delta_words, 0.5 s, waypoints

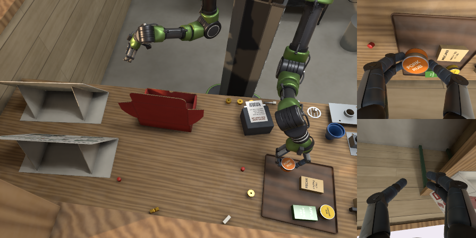R -321 974 979, -58 81 -7, 10 -1 -99, 39, tips 0 -29 146, 12 28 147, -12 28 146. L 390 951 348, -8 96 -27, 96 0 -28, 45, tips 0 31 144, 12 -31 146, -12 -32 147. Base. Camera 1057, -4 86 51, 100 4 0

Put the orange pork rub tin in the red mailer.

R right 0 close 1t500500500i500500500m500500500 L left 151 up 14 away 143 cw 26 close 15t500476492i500520494m500522494 B500500500
